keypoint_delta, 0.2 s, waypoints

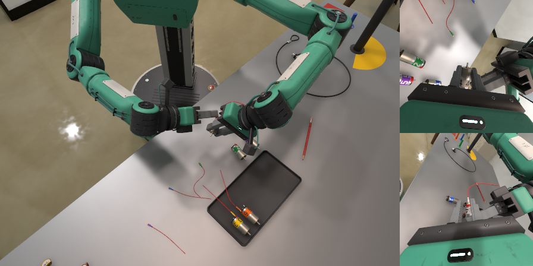R 31 672 459, 83 42 37, 55 -71 -43, 20. L 42 696 418, -64 75 18, -72 -66 20, 24. Camera 814, 0 86 51, 100 0 0

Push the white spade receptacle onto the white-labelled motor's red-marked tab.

R485492498503503492502507486 L508493502521524482489491494
